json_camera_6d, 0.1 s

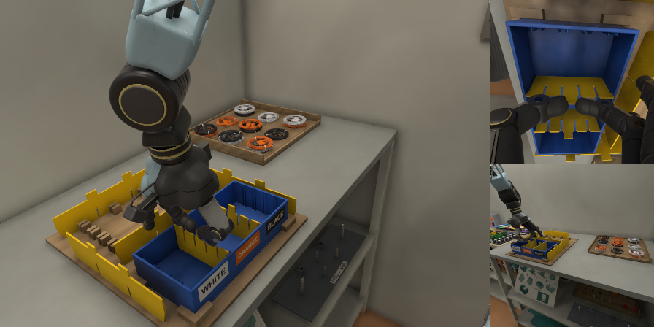R -82 118 606, 11 76 64, -81 -31 50, 8, tips 0 -17 159, 30 96 176, 0 14 160, -30 95 176. Base. Camera 1339, -5 -87 -49
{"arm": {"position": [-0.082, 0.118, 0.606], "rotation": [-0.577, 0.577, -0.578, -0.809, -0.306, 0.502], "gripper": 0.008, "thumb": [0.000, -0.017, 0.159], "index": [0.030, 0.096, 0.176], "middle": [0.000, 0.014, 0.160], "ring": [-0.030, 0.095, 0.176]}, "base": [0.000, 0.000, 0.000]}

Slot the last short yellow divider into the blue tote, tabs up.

{"arm": {"position": [-0.082, 0.120, 0.607], "rotation": [-0.579, 0.576, -0.578, -0.808, -0.308, 0.502], "gripper": 0.000, "thumb": [0.000, -0.008, 0.153], "index": [0.030, 0.095, 0.176], "middle": [0.000, -0.001, 0.152], "ring": [-0.030, 0.095, 0.176]}, "base": [0.000, 0.000, 0.000]}
